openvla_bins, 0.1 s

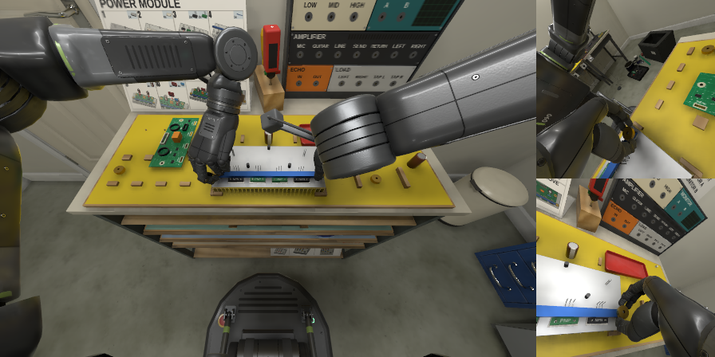R 120 -20 408, 0 54 84, 45 -75 48, 21, tips 15 29 124, 24 63 125, 6 66 125, -10 42 56, -22 42 51. L -118 -21 410, 0 54 84, 45 -76 48, 22, tips 16 -28 124, 24 -65 126, 7 -65 125, -10 -43 56, -22 -41 51. Base. Head 0 45. Camera 410, 0 -54 -84

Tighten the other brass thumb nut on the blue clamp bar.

128 128 128 128 107 94 71 128 128 128 128 128 128 128 128 128 128 128 128 128 128 128 128 128 128 128 106 94 71 128 128 128 128 128 128 128 128 128 128 128 128 128 128 128 128 128 128 128 128
